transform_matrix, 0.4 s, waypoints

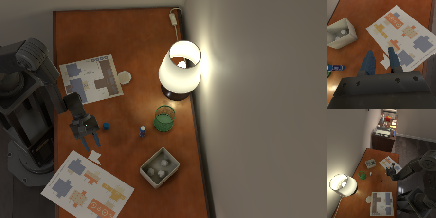R 412 32 881, 76 -32 -57, -40 -92 -2, 33. Camera 848 -319 2462, -19 37 -91, 78 62 9
matrix: 0.519 -0.399 0.756 0.412 -0.241 -0.917 -0.318 0.032 0.820 -0.017 -0.572 0.881; gripper: 0.033

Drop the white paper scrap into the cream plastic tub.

matrix: 0.535 -0.407 0.740 0.388 -0.238 -0.913 -0.331 0.047 0.811 0.001 -0.586 0.789
